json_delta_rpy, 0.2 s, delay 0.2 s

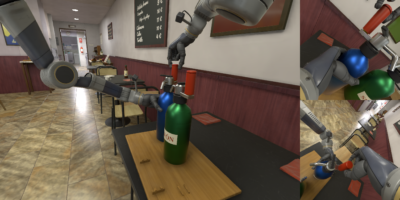R 612 -41 351, 0 0 -100, 23 97 0, 21, tips 15 22 124, 15 72 126, 6 44 74, -10 40 66, -22 39 60. L 560 -55 174, -18 -96 -21, -98 18 0, 86, tips 14 7 123, 21 -95 126, 4 -94 127, -13 -94 123, -28 -93 108. Base. Camera 33 -382 409, 73 61 -32, 65 -76 2

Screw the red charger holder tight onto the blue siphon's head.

{"right": {"position": {"x": -0.1, "y": -0.2, "z": -0.4}, "rotation": {"roll": 0.1, "pitch": 0.0, "yaw": -1.9}, "grip": 0.09, "thumb": {"thumb_x": 0.0, "thumb_y": 10.2, "thumb_z": 0.0}, "index": {"index_x": 0.1, "index_y": -4.8, "index_z": 0.0}}, "left": {"grip": 0.74}}
